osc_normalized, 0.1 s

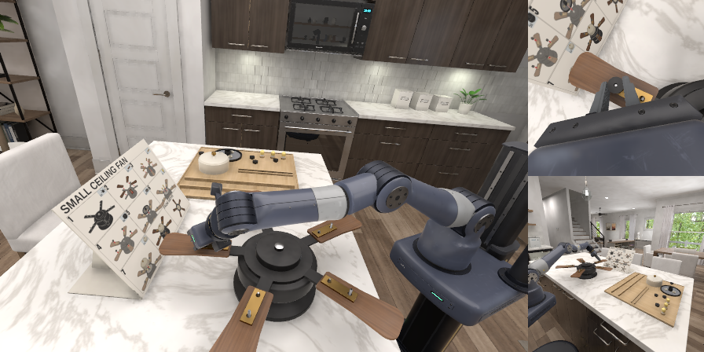R 775 -192 143, 16 -62 -77, -97 -26 1, 26. Base. Camera 871 326 614, -38 -79 -47, -91 40 7

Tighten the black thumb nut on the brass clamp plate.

[0.000, 0.000, 0.000, 0.000, 0.000, 0.000, 0.68, 0.000, 0.000, 0.000]
